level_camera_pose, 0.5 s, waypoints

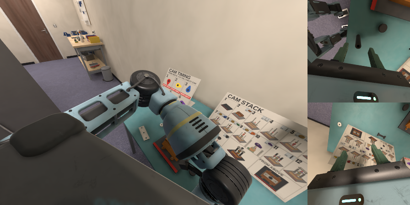R 503 277 135, 0 100 0, -95 0 30, 70. L 157 477 64, 0 100 0, 80 0 60, 58. Base. Camera 597, 0 65 76, 100 0 0
R626569284500600500405500530070 L539619266500600500580500560058 B500500500

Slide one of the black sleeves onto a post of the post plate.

L539622266500600500580500560042
